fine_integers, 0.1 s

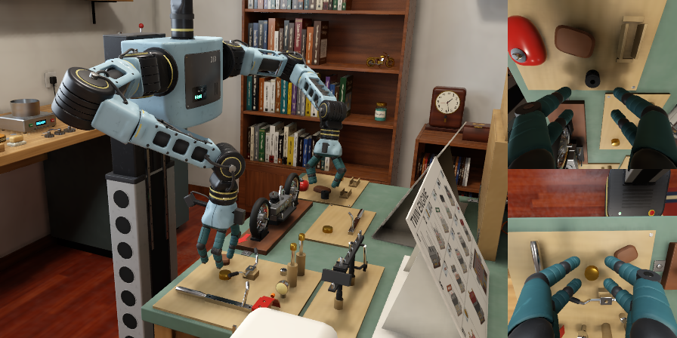R 327 -341 855, -9 0 -100, 0 100 0, 33, tips 19 -24 131, 19 25 131, -19 24 131, -19 -24 131. L 403 235 870, 0 -20 -98, 100 0 0, 57, tips 19 36 131, 19 -37 131, -19 -37 131, -19 36 131. Base. Camera 803 -1242 1370, -38 88 -29, 91 40 2
32732,-34090,85536,-39,-30502,-34,3274,1860,-2429,13057,1857,2465,13093,-1857,2434,13095,-1857,-2437,13104,40335,23472,86951,21150,21082,-2128,5707,1861,3641,13135,1857,-3686,13144,-1857,-3660,13103,-1857,3616,13146,0,0,0

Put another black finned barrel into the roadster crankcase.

32650,-34135,85540,-45,-30504,-36,3286,1860,-2415,13054,1857,2538,13089,-1857,2387,13112,-1857,-2394,13120,40337,23431,86432,21149,21080,-2137,3404,1861,2441,13135,1857,-2554,13143,-1857,-2523,13100,-1857,2492,13142,15,-9,-2
